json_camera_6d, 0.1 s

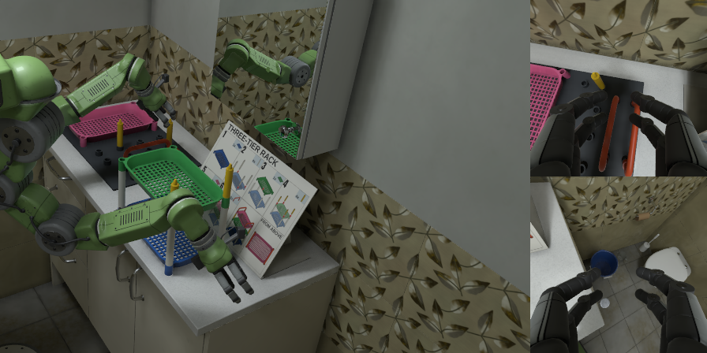R -61 267 1427, 49 77 41, 26 32 -91, 49, tips 19 -32 146, 18 33 147, -18 32 147, -18 -33 147. L -337 -197 1979, 24 49 83, 73 47 -49, 32, tips 18 24 147, 18 -24 147, -18 -24 147, -18 24 147. Base. Camera 1142, 14 -83 -54
{"right": {"position": [-0.061, 0.267, 1.427], "rotation": [0.831, -0.555, 0.041, 0.261, 0.323, -0.910], "gripper": 0.049, "thumb": [0.019, -0.032, 0.146], "index": [0.018, 0.033, 0.147], "middle": [-0.018, 0.032, 0.147], "ring": [-0.018, -0.033, 0.147]}, "left": {"position": [-0.337, -0.197, 1.979], "rotation": [0.634, -0.732, 0.249, 0.734, 0.469, -0.491], "gripper": 0.032, "thumb": [0.018, 0.024, 0.147], "index": [0.018, -0.024, 0.147], "middle": [-0.018, -0.024, 0.147], "ring": [-0.018, 0.024, 0.147]}, "base": [0.000, 0.000, 0.000]}

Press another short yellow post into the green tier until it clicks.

{"right": {"position": [-0.061, 0.266, 1.428], "rotation": [0.831, -0.555, 0.042, 0.261, 0.322, -0.910], "gripper": 0.049, "thumb": [0.019, -0.032, 0.146], "index": [0.018, 0.032, 0.147], "middle": [-0.018, 0.032, 0.147], "ring": [-0.018, -0.033, 0.147]}, "left": {"position": [-0.345, -0.210, 2.027], "rotation": [0.562, -0.788, 0.253, 0.796, 0.430, -0.427], "gripper": 0.034, "thumb": [0.018, 0.025, 0.147], "index": [0.018, -0.024, 0.146], "middle": [-0.018, -0.025, 0.147], "ring": [-0.018, 0.025, 0.147]}, "base": [0.000, 0.000, 0.000]}
